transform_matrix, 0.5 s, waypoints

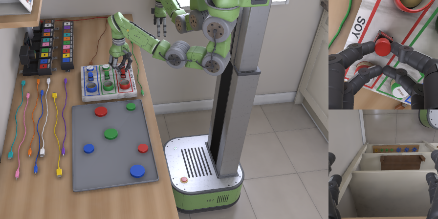R 188 -543 -4, 0 0 -100, 0 100 0, 126, tips 18 -74 147, 18 74 147, -18 74 147, -18 -74 147. L 465 -57 66, 0 0 -100, 88 47 0, 17, tips 18 15 146, 18 -17 146, -18 -8 143, -18 7 143. Base. Camera 551 1483 1157, -15 -74 -66, -98 17 3
right matrix: -1.000 0.000 -0.002 0.188 0.000 1.000 0.002 -0.543 0.002 0.002 -1.000 -0.004; gripper: 0.126; thumb: 0.018 -0.074 0.147; index: 0.018 0.074 0.147; middle: -0.018 0.074 0.147; ring: -0.018 -0.074 0.147
left matrix: -0.471 0.882 -0.003 0.465 0.882 0.471 0.003 -0.057 0.004 -0.002 -1.000 0.066; gripper: 0.017; thumb: 0.018 0.015 0.146; index: 0.018 -0.017 0.146; middle: -0.018 -0.008 0.143; ring: -0.018 0.007 0.143
base: 0.000 0.000 0.000

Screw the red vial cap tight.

right matrix: -1.000 0.001 -0.001 0.188 0.001 1.000 0.000 -0.543 0.001 0.000 -1.000 -0.004
left matrix: 0.451 0.893 -0.002 0.448 0.893 -0.451 0.005 -0.059 0.004 -0.004 -1.000 0.065; gripper: 0.001; thumb: 0.018 0.009 0.144; index: 0.018 -0.007 0.143; middle: -0.018 -0.009 0.143; ring: -0.018 0.008 0.143
